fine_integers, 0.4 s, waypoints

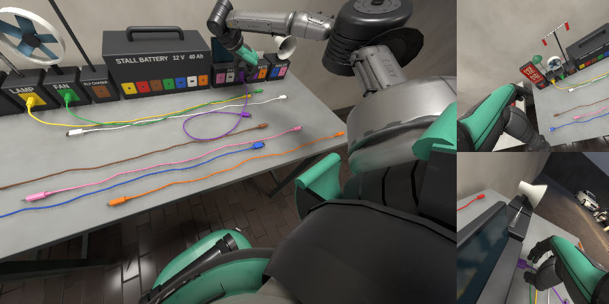R 589 -454 66, 9 -9 -99, -35 -94 6, 23, tips 15 27 125, 23 66 125, 7 66 125, -10 41 63, -22 39 57. L 410 260 439, 0 0 -100, -100 0 0, 96, tips 15 12 123, 21 -106 124, 4 -106 125, -13 -107 122, -28 -104 102. Base. Head -34 46. Camera 154 -45 389, 41 -39 -82, -55 -82 12
58908,-45446,6598,30122,-5376,1641,2348,1502,2743,12470,2343,6552,12534,662,6630,12539,-979,4102,6276,-2164,3922,5664,41039,25950,43941,-22212,22193,17,9600,1503,1199,12308,2111,-10567,12423,396,-10620,12530,-1255,-10691,12154,-2814,-10440,10220,0,0,0,-6009,8009

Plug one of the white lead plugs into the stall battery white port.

56398,-38240,9647,30624,-2704,1621,2400,1528,2749,12432,2366,6545,12582,659,6681,12544,-977,4093,6554,-2152,3938,5978,41062,25925,43929,-22208,22192,24,9600,1501,1199,12308,2111,-10567,12423,395,-10620,12530,-1256,-10691,12154,-2815,-10440,10221,-27,1,-9,-6009,8010
